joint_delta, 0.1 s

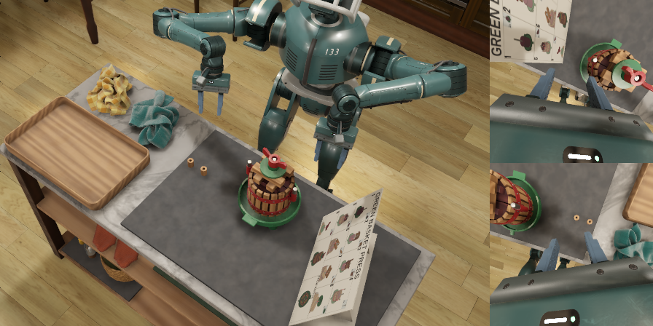R joints 94 59 -69 122 -89 95 43, 425 -213 275, 33 12 -94, 33 -94 0, 47. L joints 139 41 -121 106 -69 78 59, 467 196 313, 27 3 -96, 7 -100 -1, 58. Torso joints 372. Base. Camera 1473 369 1594, -55 -24 -80, -44 90 4

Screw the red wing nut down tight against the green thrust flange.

done
